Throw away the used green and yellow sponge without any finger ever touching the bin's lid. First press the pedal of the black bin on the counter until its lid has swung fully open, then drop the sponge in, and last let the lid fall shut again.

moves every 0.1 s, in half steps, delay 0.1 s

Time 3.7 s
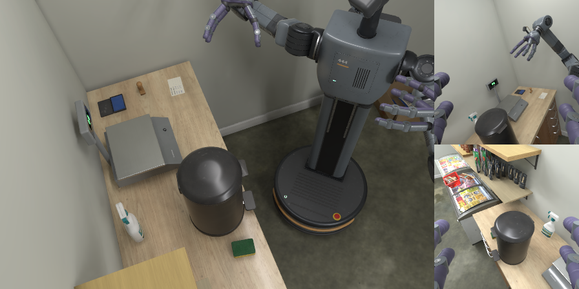C558 R492738503483551416402499519151t522413676i522587676m478587676r478413676e505794614 L599720416414507551551533580151t522588676i522412676m478412676r478588676e672815412

hold
Rt500509504i500496502m500496502r500504502
Rt500544512i500478508m500478508r500522508
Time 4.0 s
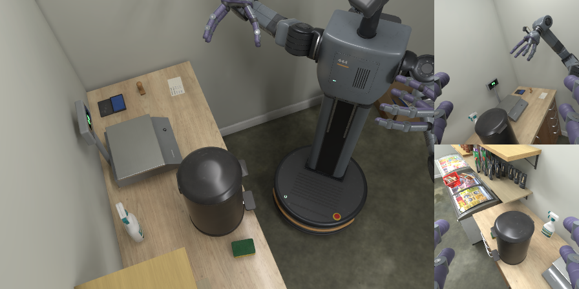C558 R492738503483551416402499519151t522413676i522587676m478587676r478413676e505794614 L599720416414507551551533580151t522588676i522412676m478412676r478588676e672815412

Rt500582508i500451512m500451512r500549512
Rt500606488i500440509m500440509r500560509
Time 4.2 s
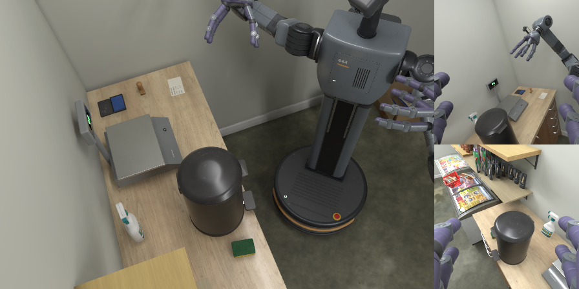C558 R492738503483551416402499519117t522439685i522576681m478576681r478424681e505794614 L599720416414507551551533580151t522588676i522412676m478412676r478588676e672815412

Rt500590471i500445503m500445503r500555503
Rt500552475i500467499m500467499r500533499
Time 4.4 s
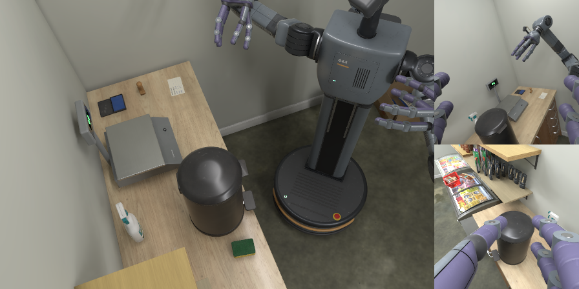C558 R492738503483551416402499519008t522510681i522537688m478537688r478463688e505794614 L599720416414507551551533580151t522588676i522412676m478412676r478588676e672815412

Ri500489500m500492500r500508500
Rt498519486i500480497m500498499r500502499
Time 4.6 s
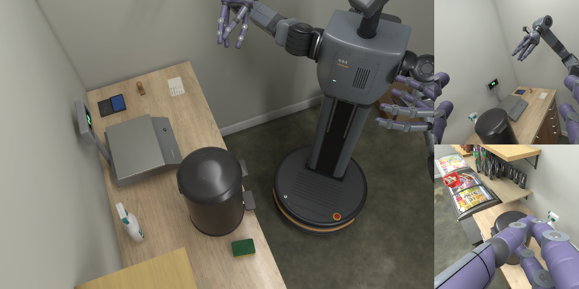C558 R492738503483551416402499519000t522525674i522537689m478517687r478483687e505794614 L599720416414507551551533580151t522588676i522412676m478412676r478588676e672815412

Rt493506494i500467486m500493490r500507490
Rt485488501i500470468m500485469r500515469
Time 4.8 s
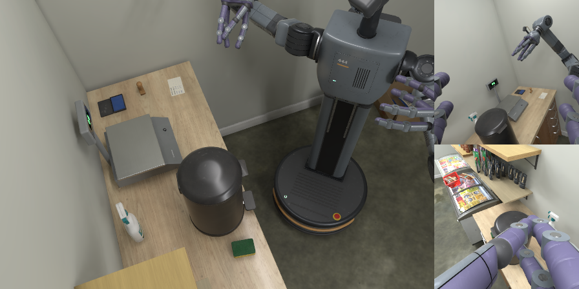C558 R492738503483551416402499519000t521526673i522537689m478517687r478483687e505794614 L599720416414507551551533580151t522588676i522412676m478412676r478588676e672815412

Rt482478501i500479448m500496450r500504450
Rt485474503i500481451m500504457r500496457
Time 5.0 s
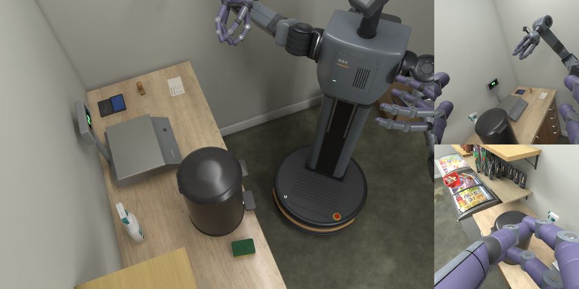C558 R492738503483551416402499519000t511520673i522527677m478507670r478493670e505794614 L599720416414507551551533580151t522588676i522412676m478412676r478588676e672815412

Rt494487500i500494468m500506470r500494470
Rt497493500i500505493m500503491r500497491
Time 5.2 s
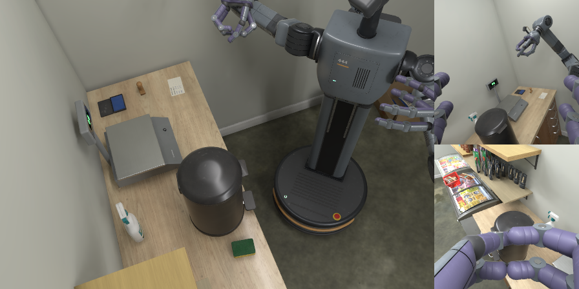C558 R492738503483551416402499519000t502502676i522511638m478510638r478490638e505794614 L599720416414507551551533580151t522588676i522412676m478412676r478588676e672815412

Ri500504496m500503496r500497496
Ri500502496m500502497r500498497 Lt500499500i500501500m500501500r500499500
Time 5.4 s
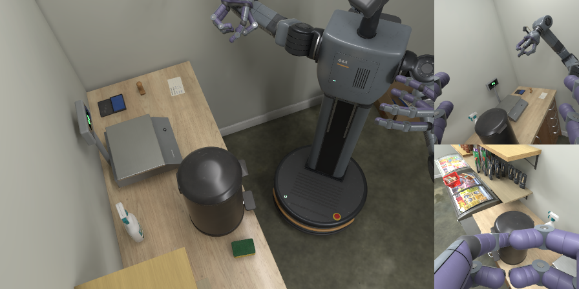C558 R492738503483551416402499519000t501500675i522514635m478512633r478488633e505794614 L599720416414507551551533580151t522588676i522412676m478412676r478588676e672815412

R502506492502502499500m500501497r500499497 L494512497501498497500t500491500i500509500m500509500r500491500
R504518479506508499500t500500501i500499498 L484528493500494493500t500488500i500512500m500512500r500488500
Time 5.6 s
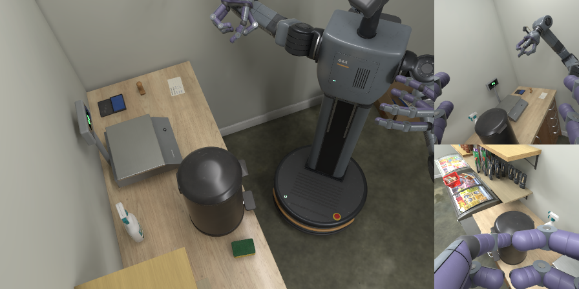C558 R492738502483551416402499520000t501499675i522515631m478513630r478487630e505794614 L599720415414507551550533580151t522587676i522413676m478413676r478587676e672815412

R507532461511514498500 L474550487501490486500t500489500i500511500m500511500r500489500
R511544445514518496500t500501501 L463570480502486480500t500492500i500504500m500504500r500496500
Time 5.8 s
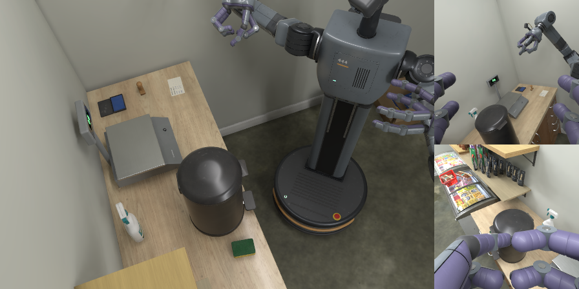C558 R492740500480554418403499523000t500499676i522514631m478513630r478487630e505793614 L597724415413510549549531581136t522577676i522423676m478423676r478577676e674816413

R516552437515520494500i500499499 L458582476503484477500i500504500m500504500r500496500
R515556435515522494500t500501500 L455584475503482477500t500503501i500506501m500506501r500494501
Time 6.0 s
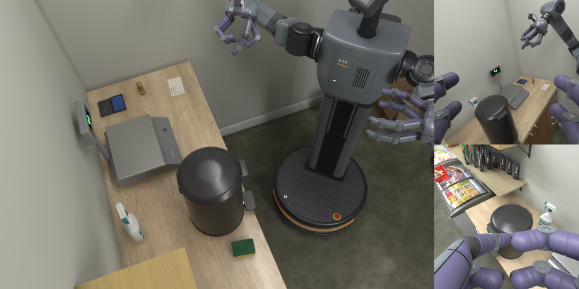C558 R494746493475559423405500530000t500499676i522514630m478513630r478487630e503789613 L592732412412517544547526584128t522573676i522425676m478425676r478575676e676819414

R516556437515522494500 L455584475501482478500t500495502i500520502m500520502r500480502
R517556439514520492500 L454582476500482477500t500500499i500501500m500501500r500499500
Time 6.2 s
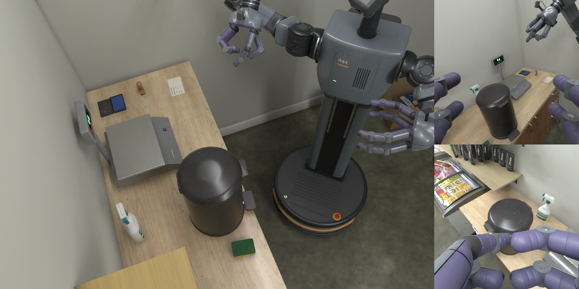C558 R495752486471564429408500538000t500500676i522514630m478513630r478487630e499784610 L587742409411524538543521588126t522574677i522429677m478429677r478571677e679821416

R517558439513520490500e438472430 L455582475502482476500t500491500i500510501m500510501r500490501
R519560438510522489500e434482416 L455584475502482476500t500502498i500491498m500491498r500509498
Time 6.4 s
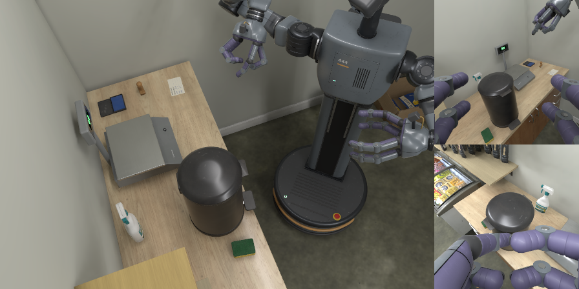C558 R497759480468569435411501545000t500500676i522513630m478513630r478487630e494779604 L582751407411532532539517591116t522570677i522435677m478435677r478565677e682822417

R522562438508522490500 L454584474503484477500t500502499
R523562440508520490500 L456582473501484478500
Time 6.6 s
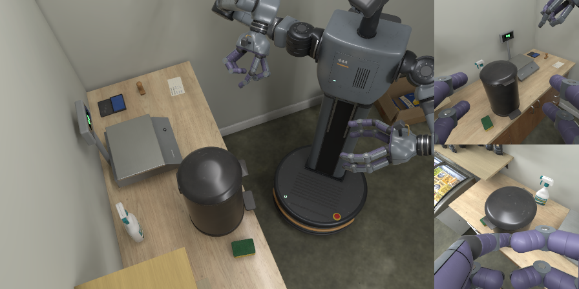C558 R499766473465572440415503553000t500500676i522513630m478513630r478487630e486777595 L577761404412539527534513593116t522569676i522434677m478434677r478566677e684823418

R523562445508520490500 L456582473500482477500t500501500
R524564446507520491500 L455582475502482476500e497500499
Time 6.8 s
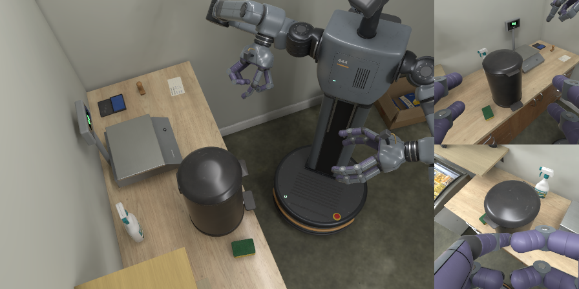C558 R501773467464575445419504559000t500500676i522513630m478513630r478487630e480777584 L572771400414547522529510595123t522571676i522429676m478429676r478571676e686823418

R526566450504522491500 L455582478503482477500
R527568451503522489500 L453582479503482477500
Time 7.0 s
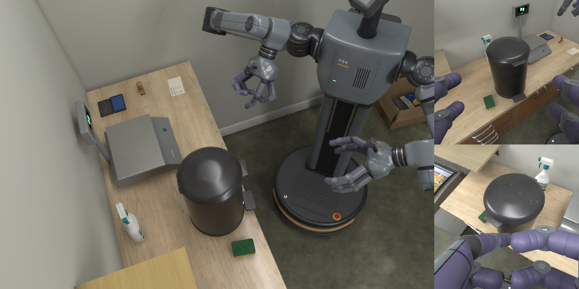C558 R504780461462578450425506565000t500500676i522513630m478513630r478487630e475778573 L567780398418554517524506597124t522572676i522429676m478429676r478571676e685823418

R527572456501520490500 L454582476500482477500
R528574458502520492500 L454580476500482477500
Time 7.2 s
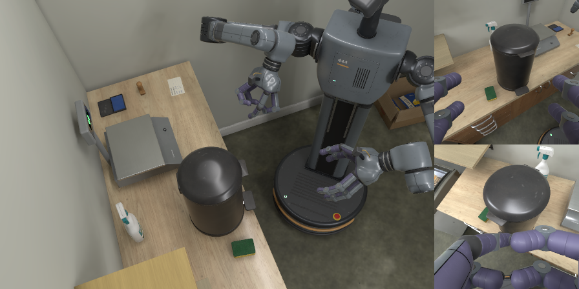C558 R507788456462580454431508572000t500500676i522513630m478513630r478487630e472780562 L562790395422561512518504598124t522572676i522429676m478429676r478571676e684823418

R529574462499522491500 L453582479501482478500
R528576465498522492500 L454582481501482478500e467500492
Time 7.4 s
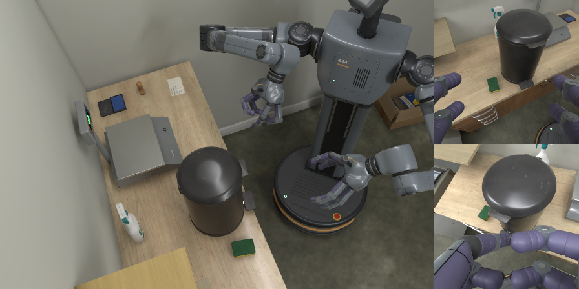C558 R510796451461582458437510577000t500500676i522513630m478513630r478487630e470783554 L557799392427568507511502599124t522572676i522429676m478429676r478571676e682822417

R527578470496522493500e499522452 L452582482503482477500e458502492
R524580474496522493500e502522457 L450582483503482477500
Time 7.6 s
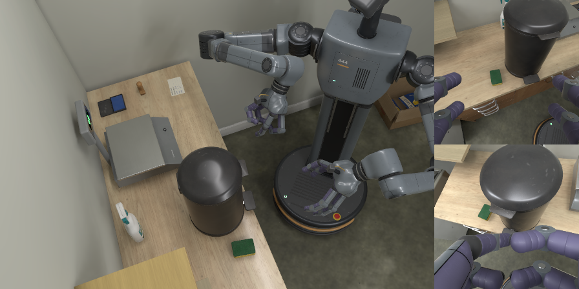C558 R513805448460582460444512582000t500500676i522513630m478513630r478487630e470786547 L552808390432574503505501600124t522572676i522429676m478429676r478571676e679822416

R522580478494522494500e502528464 L450582483500482477500
R522582482494522497500e505530462 L450584483500482477500
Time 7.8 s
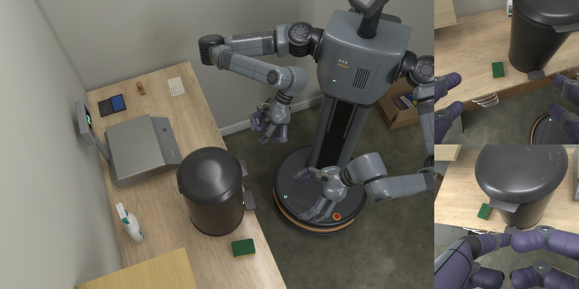C558 R515814445458583462452515586000t500500676i522513630m478513630r478487630e470788542 L547818388439579499498499600124t522572676i522429676m478429676r478571676e674822415

R520584486494520497500 L451582485501484478500
R516586488495516496500 L450584486502484480500
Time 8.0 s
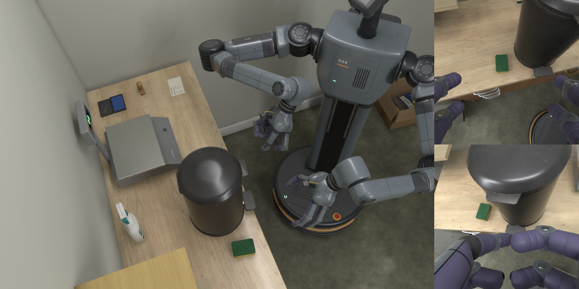C558 R517823443456582464460517590000t500500676i522513630m478513630r478487630e471792538 L541827386447584496492499600124t522572676i522429676m478429676r478571676e668822414

R514588489496508498500 L450586486501488486500
R511588491 L449588488
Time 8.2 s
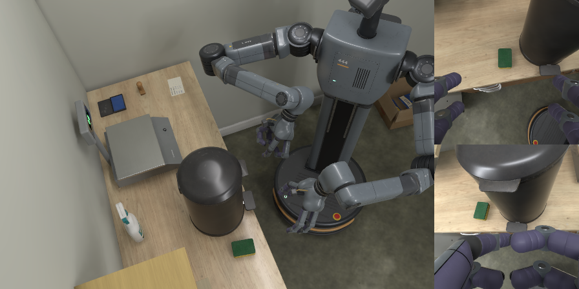C558 R519833442455582465465519592000t500500676i522513630m478513630r478487630e471795536 L536837384453588494486499599124t522572676i522429676m478429676r478571676e662821414

R509590495500500500500 L450588490
R509590495 L450590490498500501500e465528519
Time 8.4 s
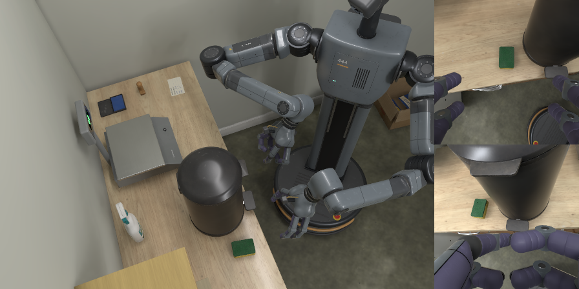C558 R520843441455582465465520592000t500500676i522513630m478513630r478487630e472799535 L531847382455589494485500599124t522572676i522429676m478429676r478571676e658822415

R506590494 L450590490e463528520
R501590497 L449592493e463524520
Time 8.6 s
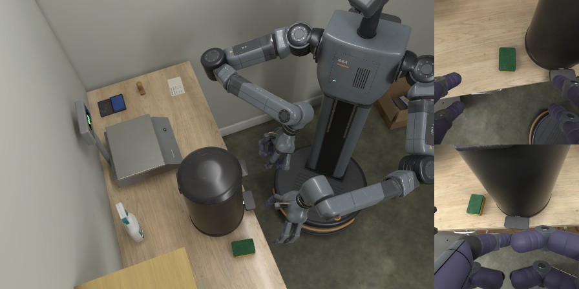C558 R521853440454582466465519592000t500500676i522513630m478513630r478487630e472802535 L525857381455589493485500599124t522572676i522429676m478429676r478571676e654825417

R496590498 L449592493e461522521
R496590498 L448590494
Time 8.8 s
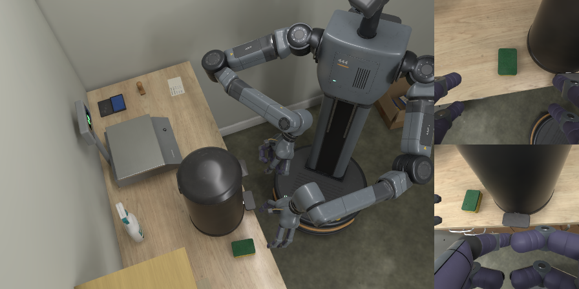C558 R521863440454582466465519592000t500500676i522513630m478513630r478487630e473805535 L520867380455589493485500599124t522572676i522429676m478429676r478571676e649827419

R495590496 L447590497
R492590495 L449590496
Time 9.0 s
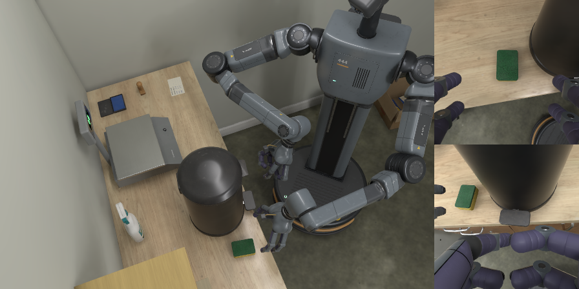C558 R520873439455582466465519592000t500500676i522513630m478513630r478487630e474808536 L514877380455589493485500599124t522572676i522429676m478429676r478571676e644829421

R492580495 L456582496
R492566495 L463566496
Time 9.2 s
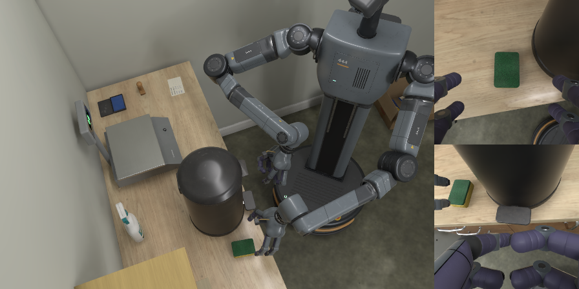C558 R519883439454582466465519592000t500500676i522513630m478513630r478487630e475811536 L509887379455589493485500599124t522572676i522429676m478429676r478571676e638830423

R495546496 L473546497
R497528499 L486528499
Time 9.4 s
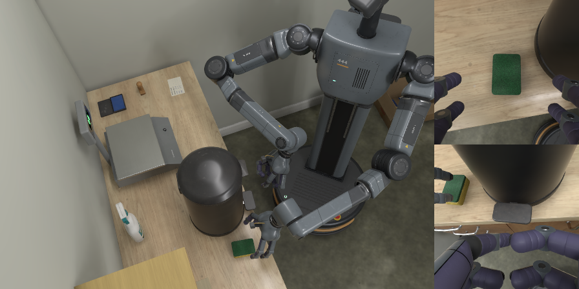C558 R518889438455582466465519592000t500500676i522513630m478513630r478487630e476813536 L505894379455589493485500599124t522572676i522429676m478429676r478571676e633830426

R500512500 L493512500
R500504500 L498504501
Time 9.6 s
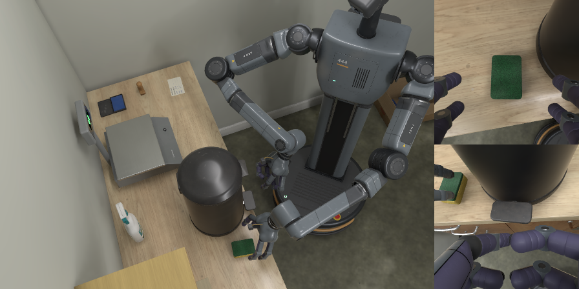C558 R518892438455582466465519592000t500500676i522513630m478513630r478487630e476815536 L503896379455589493485500599124t522572676i522429676m478429676r478571676e630830427

hold
hold
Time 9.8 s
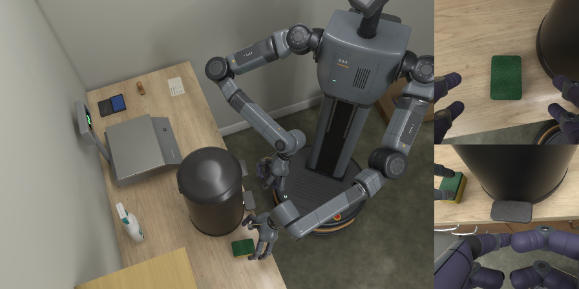C558 R518892438455582465465519592000t500500676i522513630m478513630r478487630e476815536 L503896379455589493485500599124t522572676i522429676m478429676r478571676e630830427

R497500499 L498502501t500498500i500501500m500501500r500499500
R483506491 L492512498t500488500i500510500m500510500r500490500
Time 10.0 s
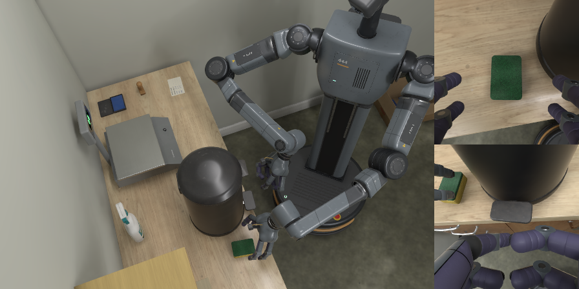C558 R518892438455582465465519592000t500500676i522513630m478513630r478487630e476815536 L503896379455589493485500599124t522571676i522429676m478429676r478571676e630830427

R468514484 L485526497t500486500i500513500m500513500r500487500
R456524480 L478536494t500490500i500513500m500513500r500487500
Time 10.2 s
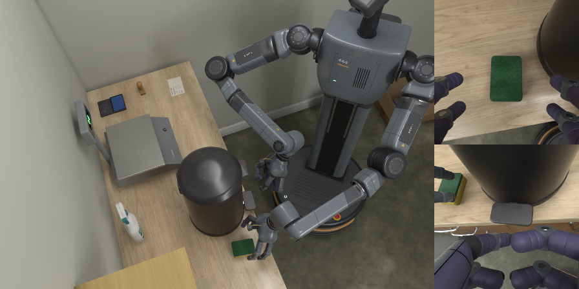C558 R516893437455582465465519592000t500500676i522513630m478513630r478487630e476814537 L502898379454589493485500599111t522564676i522434676m478434676r478566676e629830427

R450534478 L474544495500498500500t500496500i500513500m500513500r500487500
R456544480 L474546495t500498500i500513500m500513500r500487500
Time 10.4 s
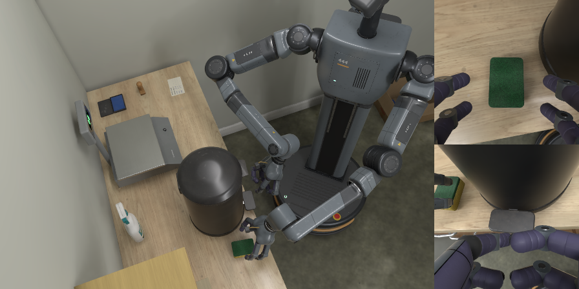C558 R510896434455582466465519592000t500500676i522513630m478513630r478487630e476814537 L500903378455589493485500599097t522558676i522442676m478442676r478558676e625829429

R466548485 L476546495t500496500i500512500m500512500r500488500
R483540491 L479540496t500493500i500512500m500512500r500488500
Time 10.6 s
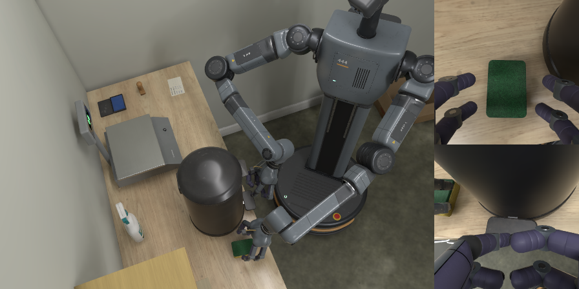C558 R506901432455582466465519592000t500500676i522513630m478513630r478487630e476815538 L497908378455589493485499599088t522557676i522450676m478450676r478550676e619827431

R495528499 L484532496t500491500i500512500m500512500r500488500
R500522500e501502495 L489522497t500490500i500512500m500512500r500488500
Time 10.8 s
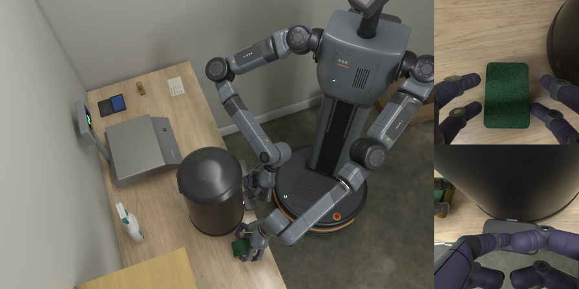C558 R504905431455582466465519592000t500500676i522513630m478513630r478487630e477816537 L494912377455589493485499599077t522553676i522457676m478457676r478543676e613824434

R501520502 L493514500t500488500i500510500m500510500r500490500
R501526502 Lt500488500i500505500m500505500r500495500
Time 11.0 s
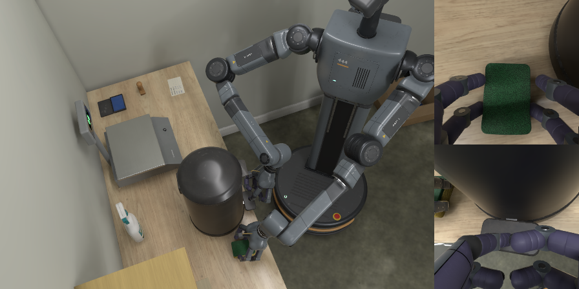C558 R504907431455582465465520592000t501501675i522513630m478513630r478487630e477816537 L493914377454589493484500599064t522546676i522463676m478462676r478538676e607821437

R499534503t499499501 Lt500488500i500504500m500505500r500495500
R498538504t498498501 Lt500498499i500504499m500505499r500495499
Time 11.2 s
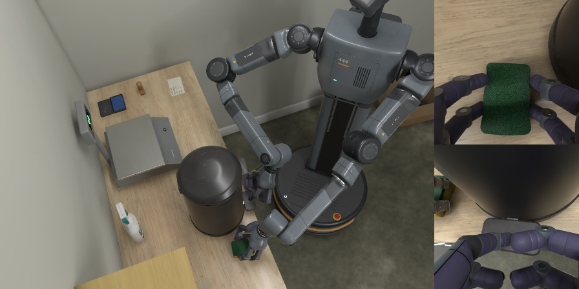C558 R504908431454581464465520591000t502502675i522513630m478513630r478487630e477816536 L494914377454589493484500599054t522539676i522466676m478463676r478536676e605819438

R499540505 Lt500496499i500511498m500512498r500489498
R499542505t497496502 Lt500493498i500516497m500517497r500483497
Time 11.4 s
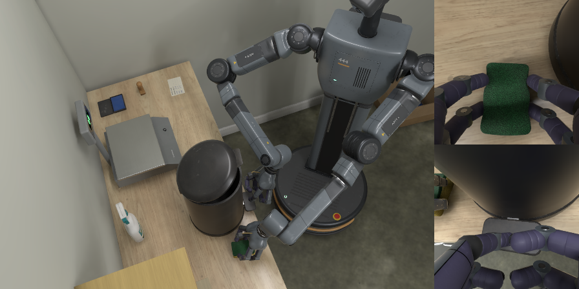C558 R504910431454581464465520591000t502503675i522513630m478513630r478487630e477817536 L493914377454589493484500599051t522537676i522467676m478464676r478535676e605819438

R499540505 L499502498m500516497r500484497
R499536505t497495502 L501482497t500493498i500512497m500514497r500485497
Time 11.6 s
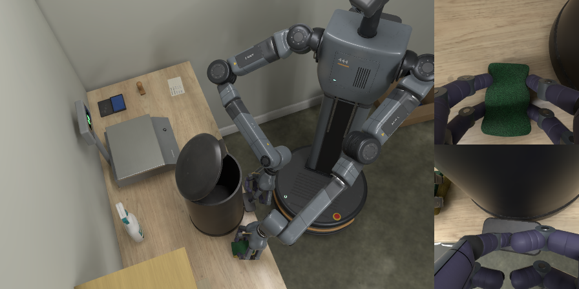C558 R504912431454581464465520591000t501502675i522513630m478513630r478487630e478818536 L493914377454589493484500599041t522533675i522474675m478469675r478531675e605819438

R500530504t498497501 L505458497501498502500t500494499i500510498m500513497r500487497
Rt498496501 L512428493t500496500i500506499m500510498r500489498
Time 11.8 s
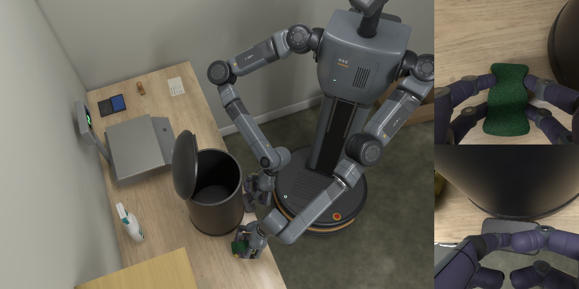C558 R504914431454582464465520591000t500501676i522513630m478513630r478487630e478819535 L493911377454589492484500599034t522531674i522478674m478472675r478529675e608821437

L517406493501500502500t500499501i500502500m500507499r500492499e563520465
R501520506t498495502 L514398492501500502500m500506499r500494499
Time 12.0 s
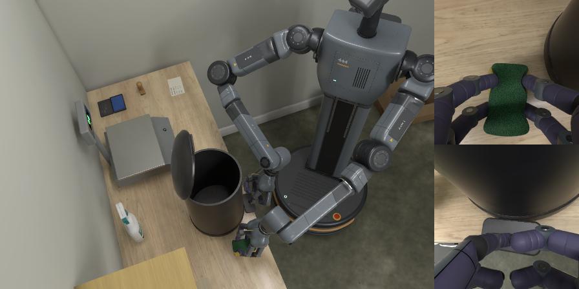C558 R504914431454581464465520591000t500502675i522513630m478513630r478487630e478819536 L495903376454588492483500599032t522530675i522479674m478473675r478528675e616825432

Rt497500500 L510406489501500502500i500500501m500505499r500494499
Rt497494501 L504428491501500502500t500499500m500505499r500494499
